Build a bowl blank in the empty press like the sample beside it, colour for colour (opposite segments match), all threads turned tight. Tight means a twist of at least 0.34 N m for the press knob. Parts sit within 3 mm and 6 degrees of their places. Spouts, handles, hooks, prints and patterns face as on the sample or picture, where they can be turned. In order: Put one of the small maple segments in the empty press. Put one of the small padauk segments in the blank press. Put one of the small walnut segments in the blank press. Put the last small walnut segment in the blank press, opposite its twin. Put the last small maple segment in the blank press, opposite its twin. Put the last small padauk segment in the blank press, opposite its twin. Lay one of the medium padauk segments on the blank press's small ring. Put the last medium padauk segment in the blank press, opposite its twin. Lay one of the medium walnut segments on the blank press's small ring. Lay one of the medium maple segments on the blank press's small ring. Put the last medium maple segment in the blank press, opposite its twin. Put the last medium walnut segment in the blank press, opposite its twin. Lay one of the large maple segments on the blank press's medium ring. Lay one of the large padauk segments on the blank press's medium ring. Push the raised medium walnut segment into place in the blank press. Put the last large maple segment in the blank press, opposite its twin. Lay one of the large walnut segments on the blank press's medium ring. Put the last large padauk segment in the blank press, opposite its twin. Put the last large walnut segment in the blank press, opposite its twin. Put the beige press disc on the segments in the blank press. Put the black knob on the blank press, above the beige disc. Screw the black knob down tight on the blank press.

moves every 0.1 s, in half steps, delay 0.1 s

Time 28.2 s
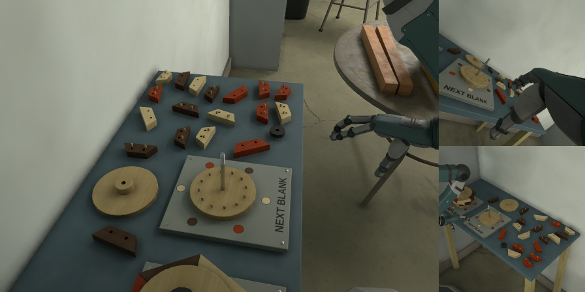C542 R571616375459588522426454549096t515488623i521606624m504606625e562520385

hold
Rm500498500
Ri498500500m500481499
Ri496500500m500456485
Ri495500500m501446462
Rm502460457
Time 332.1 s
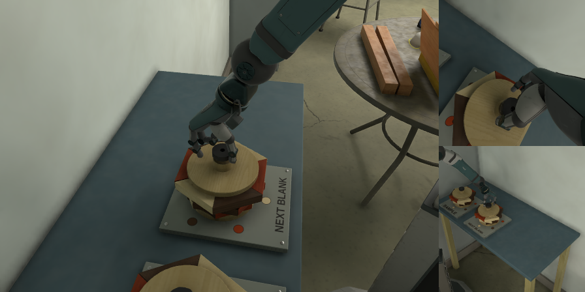C542 R496620378519598490413521544045t514505624i515587626m507543573e566497347

R457500515t501504501
R465498532501504503500t499505501m500500501
R484500544500506500500t496506501
R500500548500508500500t493505500
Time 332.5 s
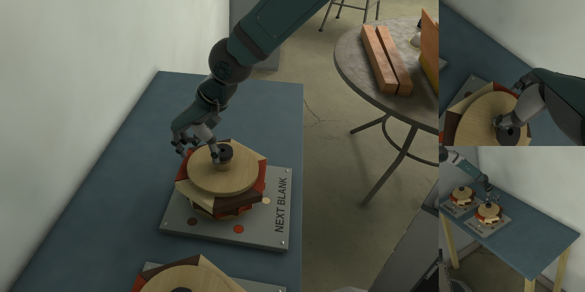C542 R487620380519598491412521543045t522505625i515587626m507543574e562501348

R519502545500508500500
R536504537502508501500t487497500
R545504519502506501500t489493500
R549504501t492490499
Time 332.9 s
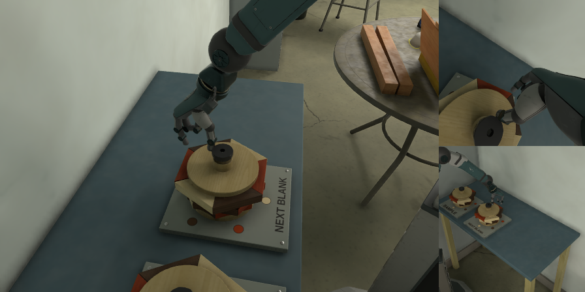C542 R489619389518598489415521549033t517517625i515587626m506543574e563502352

R544502483t496489499
R536500469500498500500t500490499
R520500458500494500500t503492500
R503500454500492500500t505494500
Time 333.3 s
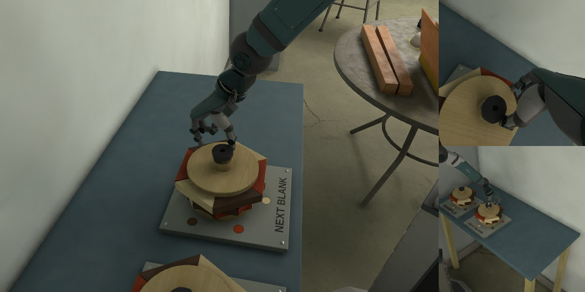C542 R498620387518598489416521549042t508508624i515587626m506543574e567499351

R485502457500490500500t505500501
R470500465500490500500t504503501
R459500479500492500500t503504501
R454500494t503505500
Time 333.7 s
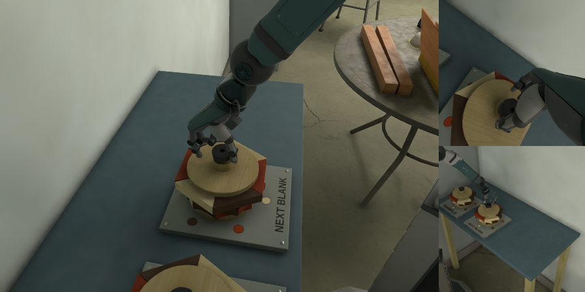C542 R496620378519598491412521544047t513503624i515587626m506543574e566498347

R457500515t502507500
R465500532500504500500t500508500
R482500543500506500500t497507500
R500502548500508500500t494505500
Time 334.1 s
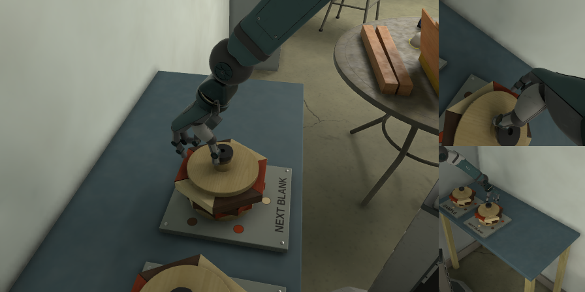C542 R487620380519598491412521543044t522506624i515587626m506543574e562502348

R519502545500508500500t489502500
R534504536500508500500t488497500
R545504519500506500500t490493500
R550502503502504501500t494490500
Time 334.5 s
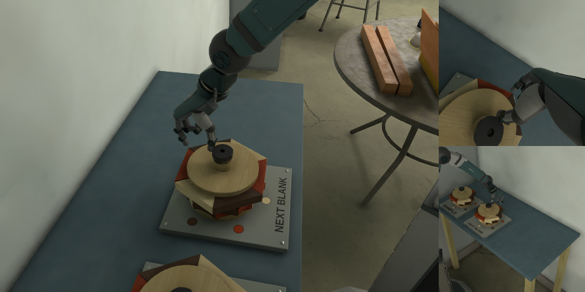C542 R489620389518598489415521548033t516517624i515587626m506543574e563503352

R546502484t498488500
R536502469500498500500t501489500
R520500458500494500500t504491500
R503500454500492500500t506494500
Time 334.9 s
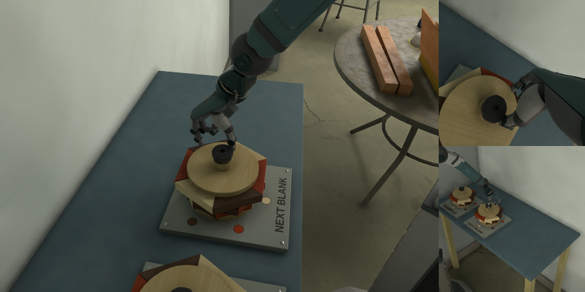C542 R498620387518598490416521549042t508508624i515587626m506543574e567499351

R485500457498490499500t506497500
R470500465498490499500t503502500
R459500479500492500500t501504500
R456502495t501505501
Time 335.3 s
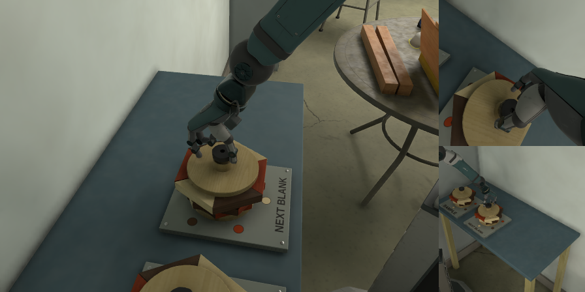C542 R496620378519598491412521544048t514502624i515586626m506543574e566498347

R457500515t501506501
R466500528500502500500t499508501
R481500523t496509500
R495502511
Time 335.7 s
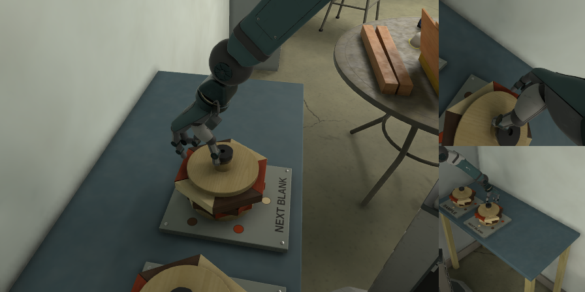C542 R487620380519598491412521543045t521505625i515587626m506543574e562502348

R501502506t492505499
Rt491502499
R502502501500500500500t490500500
Rt490498500
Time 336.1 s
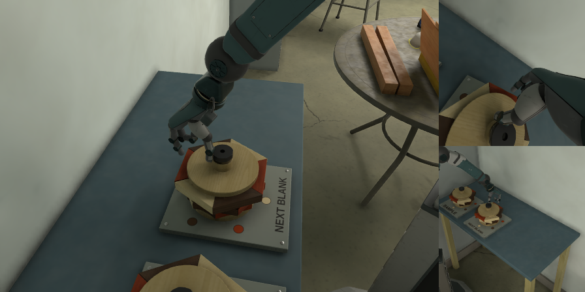C542 R487620382519598491412521543038t520512624i515586626m506543574e561502349

Rt489496500
Rt489494499
R505502515500502500500t489492499
R509502534500506500500t490490499
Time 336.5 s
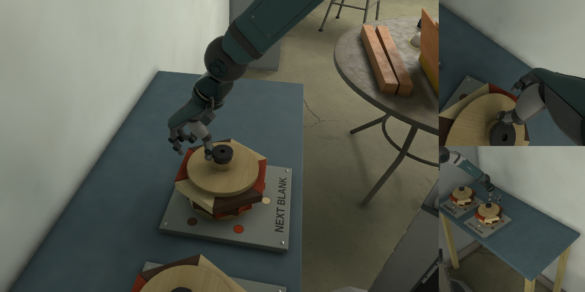C542 R486620382519598490413521544035t517515624i515586626m506543574e561502349

R521502542500508500500t490488499
R534502536500508500500t493486499
R545500519500506500500t496485499
R549500505500506500500t501487499
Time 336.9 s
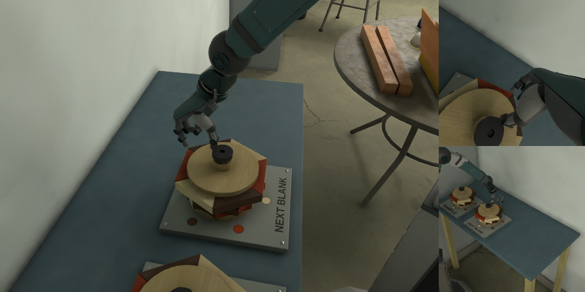C542 R489620389518598489415521548038t508512624i515586626m506543574e562503352

R545500488502502501500t504490500
R538500474500498500500t506494500
R520500461500494500500t506502501
R503500454500492500500t505507501
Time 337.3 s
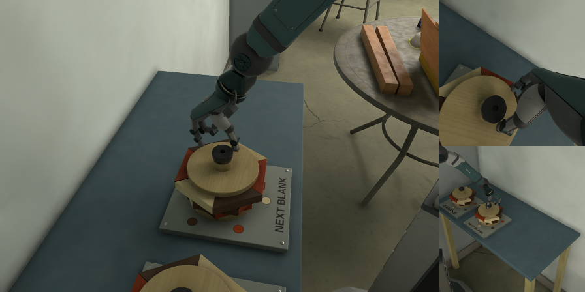C542 R498621387518598490416521550051t510499623i515586626m506543574e566499351

R486502455500490500500
R471500463500490500500t502505501
R459500479500492500500
R452500493t502504500
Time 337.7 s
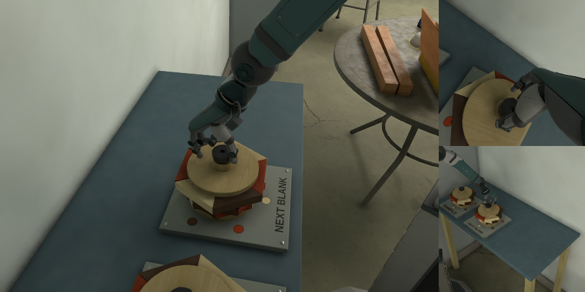C542 R496621378518598491412520544046t513504624i515586626m506543574e566498347

R456500513t501506500
R466500531500502500500t499507500
R482500543500506500500t497507500
R498502548500508500500
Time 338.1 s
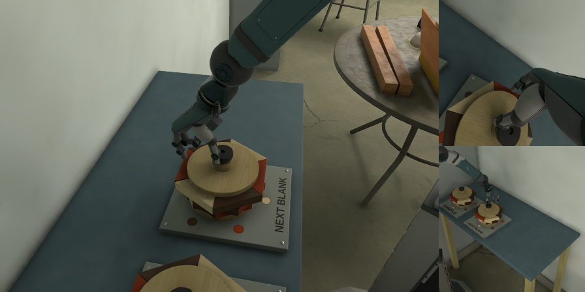C542 R488621380519598491412521543044t521506624i515586626m506543574e562502348

R516502546500508500500t489503500
R533504538500508500500t488498500
R545504522500506500500t490494500
R550502503500504500500t493490499
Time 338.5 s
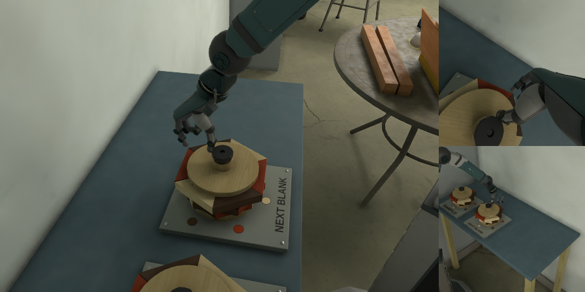C542 R489620389518598489415521548033t516517624i515586626m506543574e562503352

R546502484t497488500
R537502471500498500500t500489500
R521500459500494500500t503490500
R507500452500492500500t506492500
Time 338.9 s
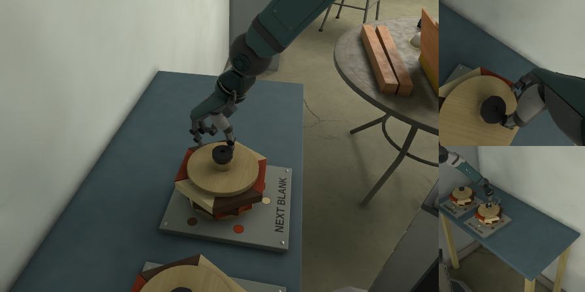C542 R498621387518598489416521550040t507510624i515586626m506543574e566499351

R487500456500492500500t506497500
R470500465500490500500t504502500
R459500479500492500500t502504501
R455500493500496500500t501505501
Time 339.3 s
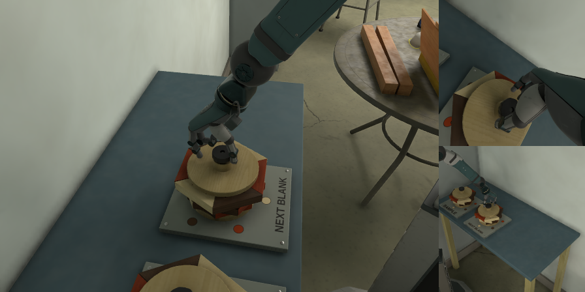C542 R496621379518598491413521544048t514503624i515586626m506543574e566498347

R459500512t501507501
R465500530500502500500t500509500
R479500544500506500500t498511500
R494500551500508500500t494513500
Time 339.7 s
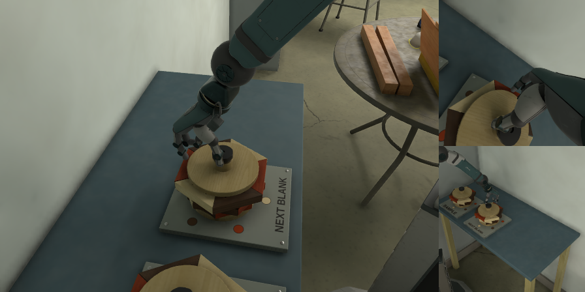C542 R488621380519598491412521543050t521500624i515586626m506543574e562502348

R511498550502508501500t490513501
R526500545502508501500t485512501
R541504529500506500500t480506501
R551506509t479497500
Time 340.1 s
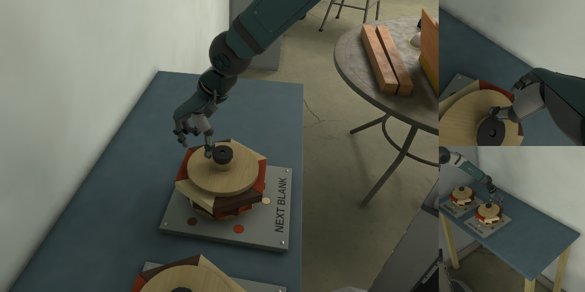C542 R489620389518598489415521549033t531517624i515586626m506543574e562503352

R552500486506492502500t483491499
R548496473512482503500t488490499
R532494468525464506500t500492500
R516494463535446508500t507495501
